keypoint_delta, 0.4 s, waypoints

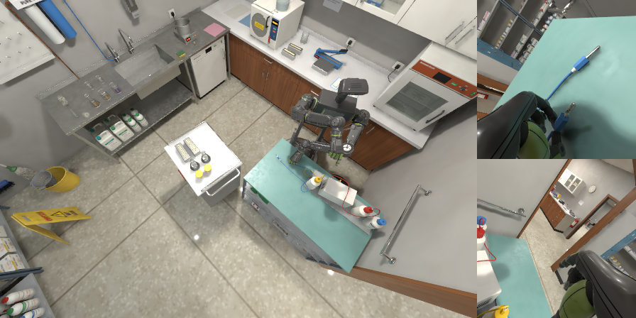R 610 1044 477, 1 97 -25, 5 -25 -97, 72, tips 15 -12 123, 15 106 123, 7 43 74, -10 40 66, -21 39 60. L 501 1512 634, 13 98 -17, 78 1 63, 0, tips 17 -37 106, 20 -53 109, 7 -45 62, -10 -43 56, -22 -42 51. Base. Camera 1513, 0 91 40, 100 -1 0

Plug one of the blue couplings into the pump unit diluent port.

R501501499500498495500501504t500500500i500499500m500500500r500500499l501500499 L502500499500499501500499501t502494498i501507496r500500500l500500500 B500500500
